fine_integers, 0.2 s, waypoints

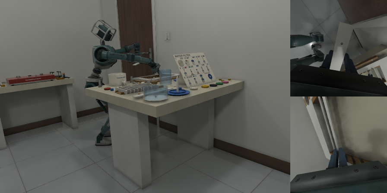R 652 -22 786, 56 43 -71, -55 -44 -71, 5. L 400 201 912, 1 0 -100, 99 -14 1, 35. Base. Camera 447 -2347 1055, 1 97 -22, 100 -2 -6
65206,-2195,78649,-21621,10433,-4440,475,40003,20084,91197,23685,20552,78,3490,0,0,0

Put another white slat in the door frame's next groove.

65746,-1887,78000,-21593,10467,-4336,0,40000,20081,91218,23676,20545,59,0,-16,-2,0
